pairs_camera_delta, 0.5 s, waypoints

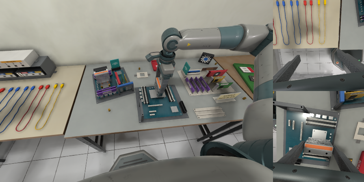R 136 -39 606, 0 62 79, -10 -78 61, 95. L -556 8 320, 0 62 79, 97 -18 14, 128. Base. Head -12 52. Camera 563, 0 -62 -79

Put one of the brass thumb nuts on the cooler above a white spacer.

R: position x=-4 y=-49 z=-44 rotation rx=+0.4 ry=-0.2 rz=-0.4 | L: position x=+0 y=+0 z=+0 | base forward=+0 left=+0 turn_left=+0.0
